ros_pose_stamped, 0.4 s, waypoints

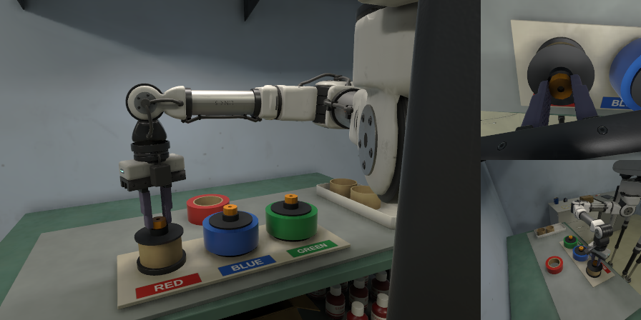R 658 163 912, 0 0 -100, 21 -98 0, 27. Base. Camera 87 255 1140, 88 -42 -21, -44 -90 -4
pose: {position: {x: 0.6582, y: 0.1626, z: 0.9122}, orientation: {x: 0.994, y: 0.105, z: 0.001, w: 0.000}}
gripper: {position: 0.0267}
base: {forward: 0.0000, left: 0.0000, turn_left: 0.000}

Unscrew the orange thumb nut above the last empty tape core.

pose: {position: {x: 0.6572, y: 0.1632, z: 0.9123}, orientation: {x: 0.880, y: 0.475, z: 0.003, w: -0.001}}
gripper: {position: 0.0418}
base: {forward: 0.0000, left: -0.0001, turn_left: 0.000}
